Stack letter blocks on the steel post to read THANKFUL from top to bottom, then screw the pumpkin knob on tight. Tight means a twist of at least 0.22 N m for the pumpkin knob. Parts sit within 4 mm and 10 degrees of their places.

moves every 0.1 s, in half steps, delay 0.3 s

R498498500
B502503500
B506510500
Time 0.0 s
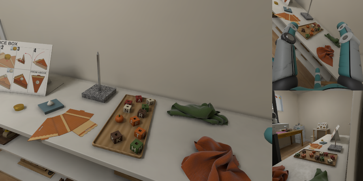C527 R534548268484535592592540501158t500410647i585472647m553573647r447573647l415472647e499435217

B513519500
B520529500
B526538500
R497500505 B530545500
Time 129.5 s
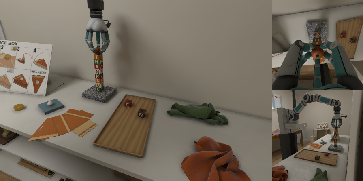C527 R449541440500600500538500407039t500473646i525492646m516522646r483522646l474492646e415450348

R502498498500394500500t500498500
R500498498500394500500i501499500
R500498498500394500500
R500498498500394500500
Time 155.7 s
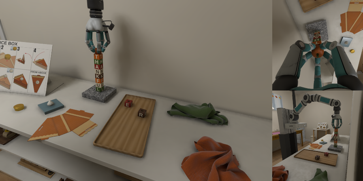C527 R449541440500600500401500514031t500476646i523492646m514519647r486519646l478493646e415449348

R500500498502604500500
R502500498500604502500
R502502498500606502500
R500502498500606500500
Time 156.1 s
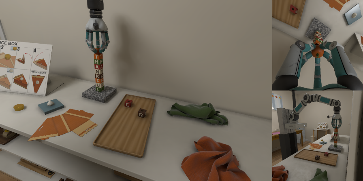C527 R449541440501600500439500579031t500476646i522492646m514519647r486519646l478493646e414449348

R500502498500604500500
R500502498500604500500
R500502498500606500500
R500502498500606500500l521508488
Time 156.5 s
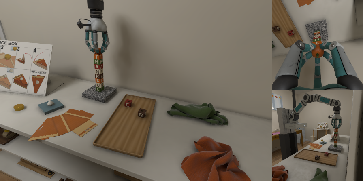C527 R449541440500600500512500599031t500476646i522492646m514519646r486519646l478493646e415450348

R500502498500604500500
R500502498502604500500
R500502498502606500500
R500502498500606500500
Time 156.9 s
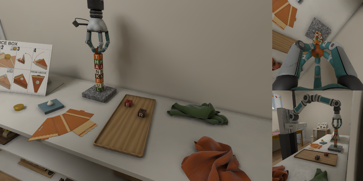C527 R449541440500600500578500562031t500476646i522492646m514519647r486519646l477493646e415450348

R500502498500606500500
R500502498500606500500l521505488
R500502500500606500500
R500502500500578500500i477510487m482481485r512477486l521504489
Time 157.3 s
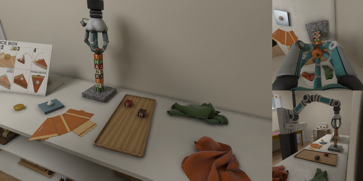C527 R449541440500600500599500490031t500476646i522492646m515518647r487519646l477494646e415450348

R500502500500538500500
hold
Rt500517491i478511486m481481485l521502489
Ri478510487m483481486r512478486l520503489
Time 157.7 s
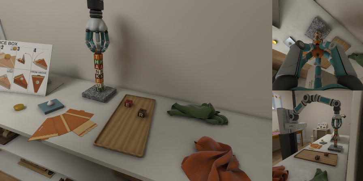C527 R449541440500600500575500433031t500476646i522491646m516518647r488520646l478495646e415450348

R502502498500500500500t500508497i489506495m491491495r506489495l510501496
R502502498500496500500t500499500i499500500m500499500r501500500l500501500
R502502498500496500500i500499500m501500500r500501500l499500500
R502502498500496500500i500499500m500500499r500501500
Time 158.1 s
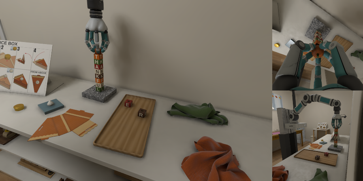C527 R449541440500600500573500432031t500476646i522491646m516518647r488520646l478495646e415450348

R502486498t500500499i500500499m500500499r500500499l500500499
R501462496500502500500t500499500i501500500m501501500r499501500l499500500
R498442490504504499500t500495500i506499500m503505500r496504500l495498500
R494438481508504498500t500491500i509498500m504508500r493507500l491496500
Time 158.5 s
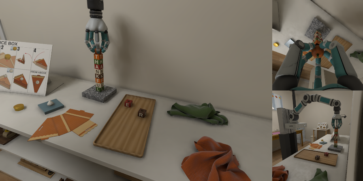C527 R449541440500600500575499434035t500474646i524490647m517519647r487522647l476494646e415450348

R489446468513504495500t500489501i511498500m505510500r492508500l489495501
R484462452521502494500t500492501
R479472439527500490500t500496500
R478476431531500490500l498498500
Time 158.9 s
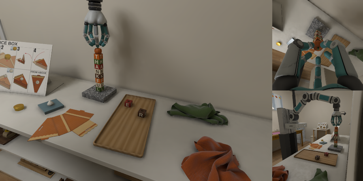C527 R448530438502600504574501432047t500468646i530489647m520524647r483526647l470492646e412440340

R475478430531500490500
R478480431529500490500r499500500
R480482441525500491500
R484486452519500494500
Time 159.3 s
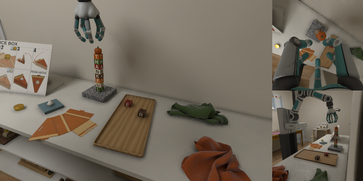C527 R444524426509597524574510433059t500462647i536488647m523530647r479531647l464489647e404424319

R492490469511500496500
R497496484
R499498496502500500500
hold
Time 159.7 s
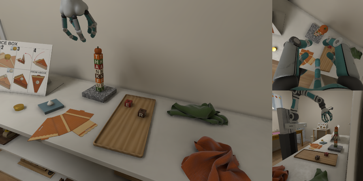C527 R439521415515590540574516435059t500462646i536488647m523530647r478530647l464488647e398418304

hold
hold
hold
hold
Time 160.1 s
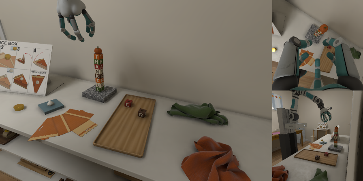C527 R439520414516590541575517435060t500462646i536488647m523530647r478530647l464488647e398418303

hold
hold
hold
hold
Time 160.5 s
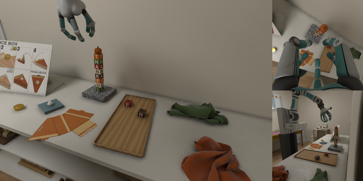C527 R439520414516590541574517435060t500462646i536488647m523530647r478530647l464488647e398418303

hold
hold
hold
hold
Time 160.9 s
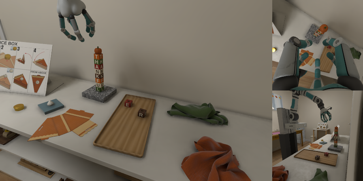C527 R439520414516590541574517435060t500462646i536488647m523530647r478530647l464488647e398418303

done
